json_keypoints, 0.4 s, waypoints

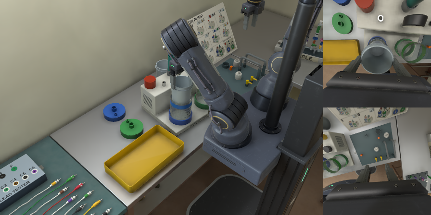R 350 -383 325, 0 0 -100, -17 -98 0, 46. L 361 103 238, -1 0 -100, -10 -100 0, 92. Base. Camera -383 999 1121, 52 -54 -66, -72 -70 0
{"right": {"points": [350.7, -383.4, 444.6, 356.1, -350.3, 324.7, 344.5, -415.7, 324.5]}, "left": {"points": [362.1, 102.3, 357.8, 355.7, 46.9, 237.7, 366.8, 158.2, 237.9]}, "base": [0.0, 0.0, 0.000]}

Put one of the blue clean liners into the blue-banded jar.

{"right": {"points": [349.4, -382.9, 444.6, 355.3, -350.3, 324.6, 344.3, -415.7, 324.6]}, "left": {"points": [361.3, 102.5, 301.8, 356.7, 47.4, 181.7, 365.8, 157.7, 181.8]}, "base": [0.5, 0.9, 0.001]}
